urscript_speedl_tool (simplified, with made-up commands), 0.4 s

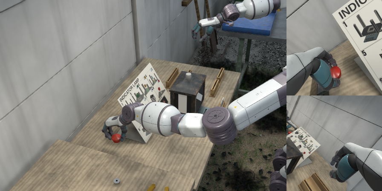R 295 930 1924, -42 91 0, -91 -42 -1, 16, tips 22 40 153, 34 76 154, 9 77 154. L -214 1165 1296, -5 100 2, 91 5 -41, 42, tips 22 -26 153, 34 -89 155, 9 -88 154. Base. Camera 2029, -4 57 82, 100 6 0

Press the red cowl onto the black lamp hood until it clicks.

right: speedl(in_tool([0.000, 0.000, 0.000, 0.00, 0.00, 0.00]), a=5)
right: rq_move(219)
right: set_thumb([0.000, 0.000, 0.000])
right: set_index([0.000, 0.000, 0.000])
right: set_middle([0.000, 0.000, 0.000])
left: speedl(in_tool([0.085, 0.155, -0.156, 0.00, 0.00, 0.00]), a=5)
left: rq_move(195)
left: set_thumb([0.000, 0.000, 0.000])
left: set_index([0.000, 0.000, 0.000])
left: set_middle([0.000, 0.000, 0.000])
set_base([0.000, 0.000, 0.000])
